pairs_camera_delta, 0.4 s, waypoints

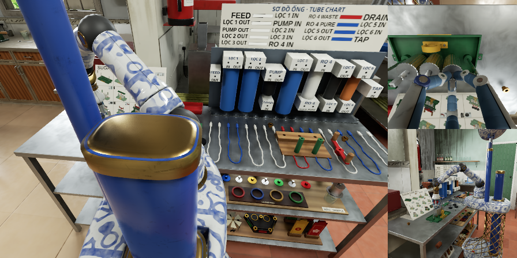R -450 -57 954, -1 78 62, -80 -37 46, 6, tips 0 -11 145, 10 5 146, -10 5 147. Base. Camera 649, 0 -80 -59

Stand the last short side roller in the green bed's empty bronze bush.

position x=+1 y=+3 z=+1 rotation rx=+0.9 ry=-0.2 rz=+0.1 grip=+8 thumb thumb_x=+0 thumb_y=+19 thumb_z=-12 index index_x=-25 index_y=-14 index_z=-18 middle middle_x=+26 middle_y=-15 middle_z=-20 | base forward=+0 left=+0 turn_left=+0.0
